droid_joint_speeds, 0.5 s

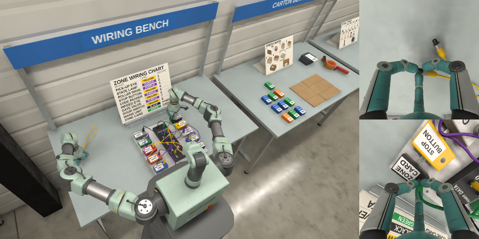R joints 81 34 -80 64 -136 113 67, 613 -293 69, -2 -1 -100, -25 97 -1, 8, tips 0 -11 145, 11 6 146, -12 7 145. L joints 92 41 -111 59 -104 88 19, 606 386 36, 0 0 -100, 88 47 0, 12, tips 0 16 132, 9 -5 130, -13 -8 131. Torso joints 373. Base. Camera -242 334 1332, 49 -40 -77, -54 -84 9

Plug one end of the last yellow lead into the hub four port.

[0.00, 0.00, 0.00, 0.00, 0.00, 0.00, 0.00, 1.00, 0.000, 0.000, 0.000, 0.000, 0.000, 0.000, 0.000, 0.000, 0.000, 0.00, 0.00, 0.00, 0.00, 0.00, 0.00, 0.00, 1.00, 0.000, -0.002, -0.002, -0.004, 0.003, -0.002, 0.004, 0.004, -0.005, 0.000, 0.000, 0.000, 0.000]
